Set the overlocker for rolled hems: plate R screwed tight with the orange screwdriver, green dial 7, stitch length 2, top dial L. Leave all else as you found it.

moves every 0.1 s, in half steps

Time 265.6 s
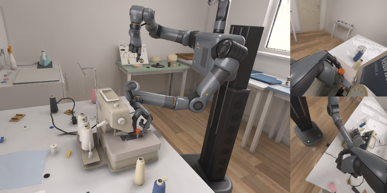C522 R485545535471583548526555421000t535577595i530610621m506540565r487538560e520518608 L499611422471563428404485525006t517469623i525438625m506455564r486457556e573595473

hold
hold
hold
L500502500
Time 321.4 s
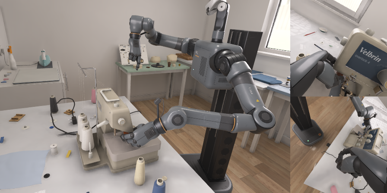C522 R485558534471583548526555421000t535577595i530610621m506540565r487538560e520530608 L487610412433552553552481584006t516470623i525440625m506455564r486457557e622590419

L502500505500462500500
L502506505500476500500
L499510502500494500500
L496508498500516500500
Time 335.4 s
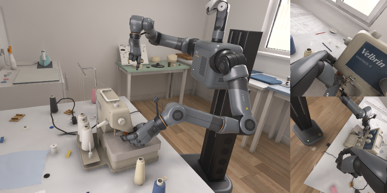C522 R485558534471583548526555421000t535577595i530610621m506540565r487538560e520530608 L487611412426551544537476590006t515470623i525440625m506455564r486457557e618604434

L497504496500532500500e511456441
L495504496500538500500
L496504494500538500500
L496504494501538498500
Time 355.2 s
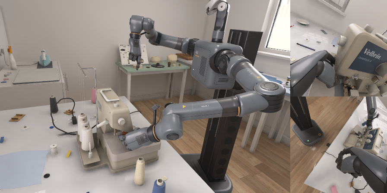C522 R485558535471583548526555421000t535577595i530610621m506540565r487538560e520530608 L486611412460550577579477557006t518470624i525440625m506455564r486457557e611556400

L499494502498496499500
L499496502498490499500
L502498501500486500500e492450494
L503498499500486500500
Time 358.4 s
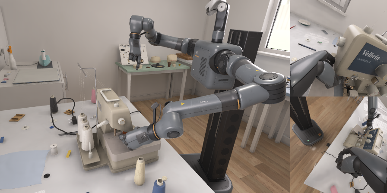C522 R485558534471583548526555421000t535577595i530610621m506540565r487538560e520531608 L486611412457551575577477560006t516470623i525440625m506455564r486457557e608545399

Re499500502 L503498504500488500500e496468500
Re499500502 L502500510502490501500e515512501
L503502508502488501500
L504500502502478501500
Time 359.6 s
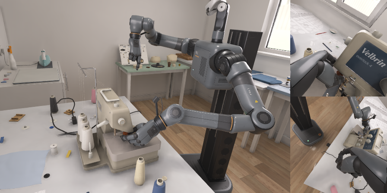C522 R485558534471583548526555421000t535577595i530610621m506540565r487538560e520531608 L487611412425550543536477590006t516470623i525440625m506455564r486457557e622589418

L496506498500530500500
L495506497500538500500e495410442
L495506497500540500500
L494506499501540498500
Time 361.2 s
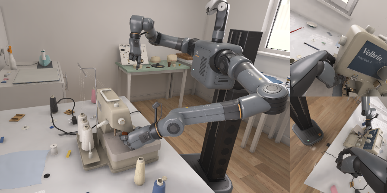C522 R485558534471583548526555421000t535577595i530610621m506540565r487538560e520531608 L486611412449550570570478568006t517470623i525440625m506455564r486457557e615559401

L502504501501502498500e517574524
Le512578530
Le508578535
Le502578541
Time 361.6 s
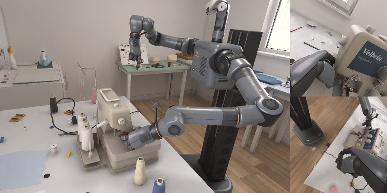C522 R485558535471583548526555421000t535577595i530610621m506540565r487538560e520531608 L486611412450550570571477567006t517470623i525440625m506455564r486457557e618574407

L500504500500500500500e498578546
Le491576551
Le485572555
Le479566557
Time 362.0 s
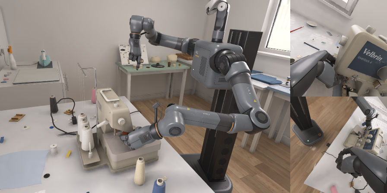C522 R485558535471583548526555421000t535577595i530610621m506540565r487538560e520530608 L486611412449550570570477567006t517470623i525440625m506455564r486457557e616590418

L500506500500512500500e474538532
L496506498500528500500
L496500498500526500500
L501496498
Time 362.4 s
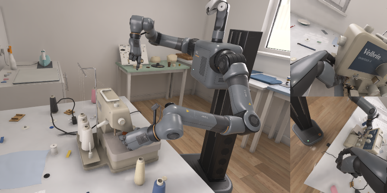C522 R485558535471583548526555421000t535577595i530610621m506540565r487538560e520530608 L486611412459550576579477558006t517470623i525440625m506455564r486457557e611593420

L504494502498492499500
L505494504498474499500
L505496507500464500500
L505498504500462500500
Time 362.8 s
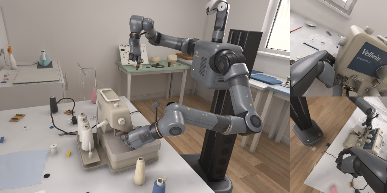C522 R485558534471583548526555421000t535577595i530610621m506540565r487538560e520530608 L487611412448551569569477569006t516470623i525440625m506455564r486457557e615596423

L505500504500462500500
L505500504500462500500
L502500505500460500500
L502502505500460500500
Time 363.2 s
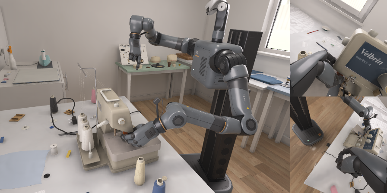C522 R485558534471583548526555421000t535577595i530610621m506540565r487538560e520530608 L487611412431551552546476585006t516470623i525440625m506455564r486457557e617604434

L502504505499472502500
L500508504
L496508500500510500500
L495506497500528500500
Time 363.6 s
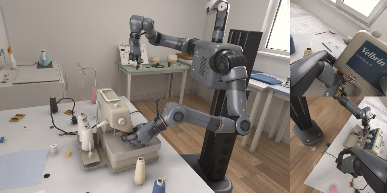C522 R485558534471583548526555421000t535577595i530610621m506540565r487538560e520530608 L487611413426550545538477589005t515469623i525440625m506455564r486457557e616607439

L493506497499538497500
L493506497499540497500
L493506497501540498500
L494506495500540500500
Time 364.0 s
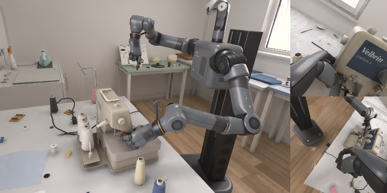C522 R485558534471583548526555421000t535577595i530610621m506540565r487538560e520530608 L486611413441550563561477576006t516470623i525440625m506455564r486457557e617598425

L496506494500540500500
L496506494500540500500
L497500496500530500500
L499496497
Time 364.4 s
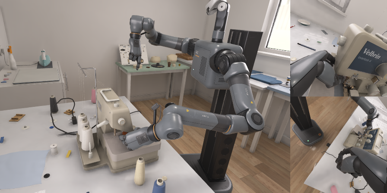C522 R485558535471583548526555421000t535577595i530610621m506540565r487538560e520531608 L486611412459550576579477557006t516470623i525440625m506455564r486457557e612591417

L502494501499492497500
L505496503498474499500
L506498505500464500500
L506498505500462500500e524538543
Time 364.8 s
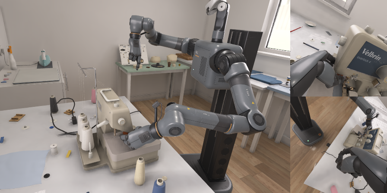C522 R485558535471583548526555421000t535577595i530610621m506540565r487538560e520530608 L487611412449551569569477568006t516470623i525440625m506455564r486457557e616593420

L505498504500460500500
L503500504500460500500
L502500505499460502500
L504502506499462502500
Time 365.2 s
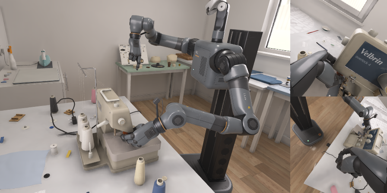C522 R485558534471583548526555421000t535577595i530610621m506540565r487538560e520530608 L487610413431551551547477585006t515470623i525440625m506455564r486457557e618602432

L502504505500472500500
L498508504t507477491
L496508500500510500500
L495506497500528500500
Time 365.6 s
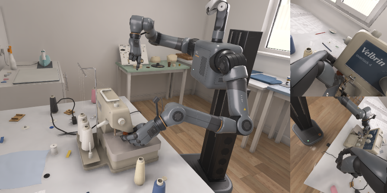C522 R485558534471583548526555421000t535577595i530610621m506540565r487538560e520530608 L487611413426550545538477589005t516469623i525439625m506455564r486457557e617606437

L495506497500538500500
L495506497501540498500
L495506496501540498500
L494506495501538498500
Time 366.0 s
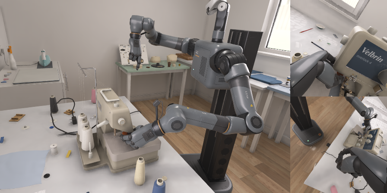C522 R485558534471583548526555421000t535577595i530610621m506540565r487538560e520530608 L487611413441550564562477575006t517470623i525439625m506455564r486457557e618596423

L496506494500538500500
L496504494498540499500
L497504496498530499500
L498504499
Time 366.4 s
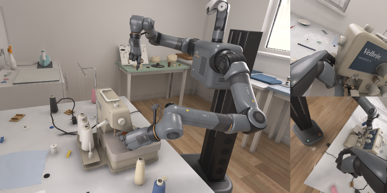C522 R485558535471583548526555421000t535577595i530610621m506540565r487538560e520530608 L486611412459551576579478557006t517470623i525440625m506455564r486457557e613588415

hold
hold
hold
L500498500
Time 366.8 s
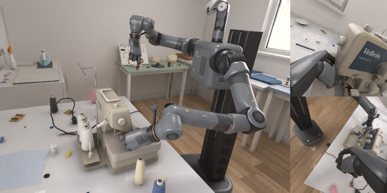C522 R485558535471583548526555421000t535577595i530610621m506540565r487538560e520530608 L486611412460551576579478556006t517470623i525439625m506455564r486457557e612588415

L504494502500498500500
L510494498500490500500
L518494495500480500500
L527496491500472500500
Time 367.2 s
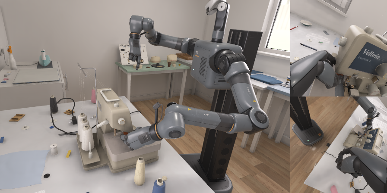C522 R485558534471583548526555421000t535577595i530610621m506540565r487538560e520530608 L488611412455551573575477562006t517470623i525439625m506455564r486457557e616588416

L531498491500468500500
L531500491500466500500
L530500492500466500500
L530498492500468500500
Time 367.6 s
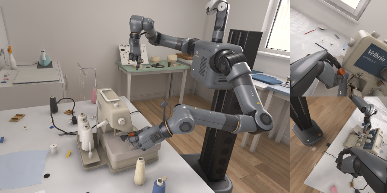C522 R485558534471583548526555421000t535577595i530610621m506540565r487538560e520530608 L494610409438551560557477579006t517470623i525439625m506455564r486457557e626593423

L529496492500470500500
L519498493500480500500
hold
hold
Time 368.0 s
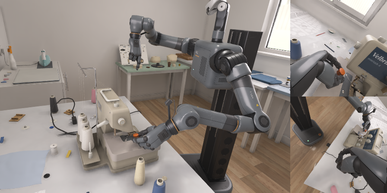C522 R485558535471583548526555421000t535577595i530610621m506540565r487538560e520530608 L498610407430551550545477586006t517470623i525439625m506455564r486457557e629598430

hold
hold
hold
L518498495502512505500t504480494i498521491
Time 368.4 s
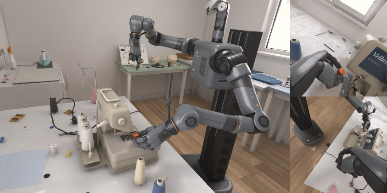C522 R485558535471583548526555421000t535577595i530610621m506540565r487538560e520530608 L498610408430550551546477586006t517470623i525439625m506455564r486457557e629598430

L536498486505526509500t504482494i498519492
L548498479508536511500t504483495i498518493e543438456
L553498477508542511500t505484496i499517494e530448466
L555494478510544511500t505485496i499516494e512470479
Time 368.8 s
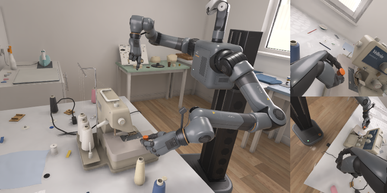C522 R485558534471583548526555421000t535577595i530610621m506540565r487538560e520530608 L509610404443543570569477569007t517471623i525440625m506455564r486457557e637587423

L552496481509544513500t504485496e495492491
L538510485506532512500i499515495
L524530487504518506500t503485496
L514548489502508501500t503486496
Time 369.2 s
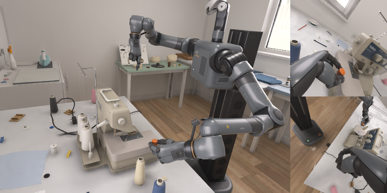C522 R485558534471583548526555421000t535577595i530610621m506540565r487538560e520530608 L517613401455536582582480554007t517471623i525439626m506455564r486457557e635588422

L508556493
L501554498500502500500
L497544505
L497526512
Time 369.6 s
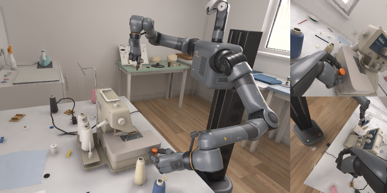C522 R485558534471583548526555421000t535577595i530610621m506540565r487538560e520530608 L517624401457536583583480552007t517471623i525440626m506455564r486457557e632592425

L494508513
L494500513
L496498509498500499500
L497498507489500495500
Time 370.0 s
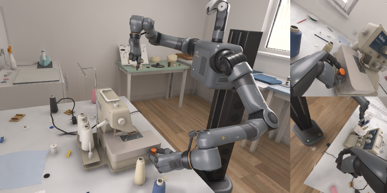C522 R485558534471582548526556421000t535577595i530610621m506540565r487538560e520530608 L516624402457538582582480553007t517471623i525440626m506455564r486457557e632592425

L497496507478500490500i499514494
R498500504 L497494507469500485500
L496492509466500483500
L497492507466500483500i499514495
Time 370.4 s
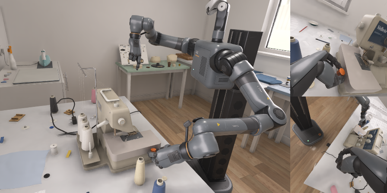C522 R485558534471583548526555421000t535577595i530610621m506540565r487538560e520530608 L516623402462559571580483557007t516470623i525440625m506455564r486457557e636586421

L497494507466500483500
L497496507468500484500
L499496506473500487500
L499496506484500492500
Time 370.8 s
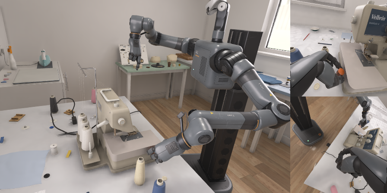C522 R485558535471583548526555421000t535577595i530610621m506540565r487538560e520530608 L516623403469576557579487560007t516470623i525439625m506455564r486457557e637580417

R500500500 L501498503
L502500496
L505498489505500503500
L507482486530500512500
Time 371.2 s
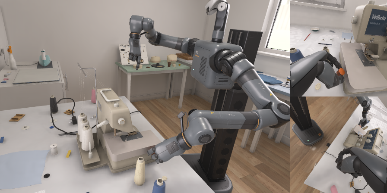C522 R485558535471583548526555421000t535577595i530610621m506540565r487538560e520530608 L516623401468574559579486560007t517471623i525439625m506455564r486457557e637580417

L510462485550500524500
L504442491539500521500
L500438500516500508500
L498458504
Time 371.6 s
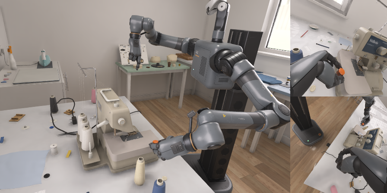C522 R485558534471583548526555421000t535577595i530610621m506540565r487538560e520530608 L517611401461555574581482556007t517471623i525439625m506455564r486457557e637582418

L498484504
L500498500
R501500498
hold
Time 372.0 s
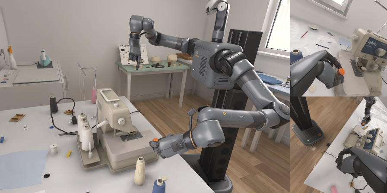C522 R485558534471583548526555421000t535577595i530610621m506540565r487538560e520530608 L517610401461555574581482556007t517471623i525439625m506455564r486457557e638581418

hold
hold
L501514498496500498500
L502528496493500497500
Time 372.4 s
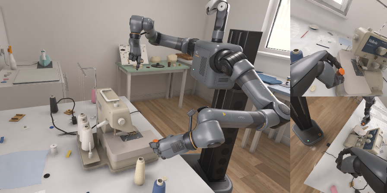C522 R485558534471583548526555421000t535577595i530610621m506540565r487538560e520530608 L517612400461557573581482557007t517471623i525439625m506455564r486457557e638581418

L502538496491500496500
L501542498489500495500e500496496
L498540504487500494500
L497536507486500493500
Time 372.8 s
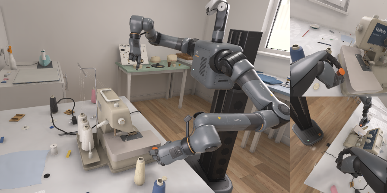C522 R485558534471583548526555421000t535577595i530610621m506540565r487538560e520531608 L517621400464564568580484558007t517471623i525439625m506455564r486457557e637581417

L495524511487500494500
L494510513487500494500
L494502513487500494500
L494498513486500493500
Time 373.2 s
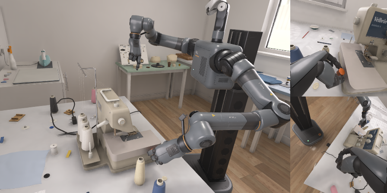C522 R485558534471583548526555421000t535577595i530610621m506540565r487538560e520531608 L516623402467572561579486559007t517471623i525439625m506455564r486457557e637579417

L496496509484498492500
L498496508481500493500
L497496505478500491500
L497496505480500490500
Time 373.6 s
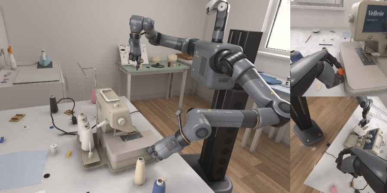C522 R485558534471583548526555421000t535577595i530610621m506540565r487538560e520531608 L516623403472582550578489562007t516470623i525439625m506455564r486457557e637577415

L497498505488500492500
R499500502
hold
hold
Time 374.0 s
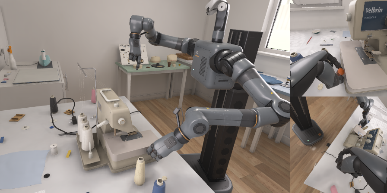C522 R485558534471583548526555421000t535577595i530610621m506540565r487538560e520531608 L516623403474584547578490562007t516470623i525439625m506455564r486457557e637577415

L502500496504502502500
L505498489509500504500
L507484486520500510500
R501500498 L508468484529500514500
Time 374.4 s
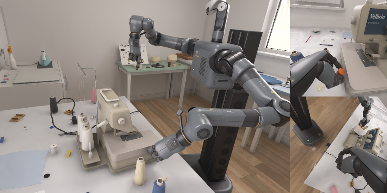C522 R484558535471583548526555421000t535577595i530610621m506540565r487538560e520531608 L516622401471580553578488561007t517471623i525439625m506455564r486457557e637576415

L505458489532500516500
L504458497534500517500
L499462502530500517500
L498468504524500514500
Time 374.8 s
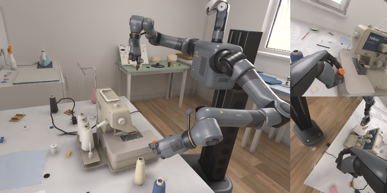C522 R485558534471583548526555421000t535577595i530610621m506540565r487538560e520531608 L517612401462559571580483557007t517471623i525439625m506455564r486457557e638579417

L498480504514500507500
hold
L500500500502500501500
hold
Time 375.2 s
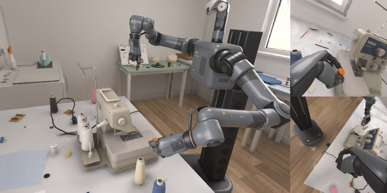C522 R485558534471583548526555421000t535577595i530610621m506540565r487538560e520531608 L517610401460555574581483556007t517471623i525439625m506455564r486457557e638580418

L500500500
hold
hold
L489500504500488500500t503480494i498520492e505492498
L478500509502476501500t504477492i498523490
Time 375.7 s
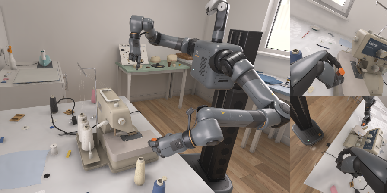C522 R485558534471583548526555421000t535577595i530610621m506540565r487538560e520531608 L515610401456555571577482561006t516470623i525440625m506455564r486457557e638580418

L472498513502470501500t504476492i498524490
L469498514504468502500
L466498515503466504500t506476492
L465496517503464504500
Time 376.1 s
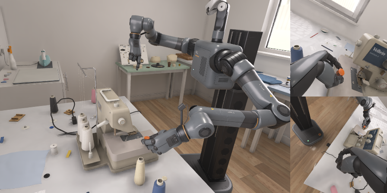C522 R485558534471583548526555421000t535577595i530610621m506540565r487538560e520531608 L508610404442553562563482575006t514470623i525440625m506455564r486457557e639582420

L465496517503466504500
L466498515503470504500
L464504514501482503500
L468508511
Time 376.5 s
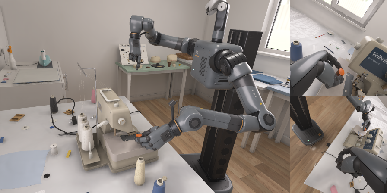C522 R485558534471583548526555421000t535577595i530610621m506540565r487538560e520531608 L500609407429550550547482586006t514470623i525440625m506455564r486457557e633595429

R500500500 L482506505
hold
hold
Lt508476491i498523489
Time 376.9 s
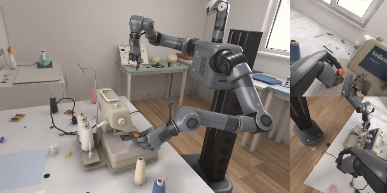C522 R485558534471583548526555421000t535577595i530610621m506540565r487538560e520531608 L498610407429550550548482586006t514470623i525440625m506455564r486457557e631597429

L500500500
hold
hold
hold
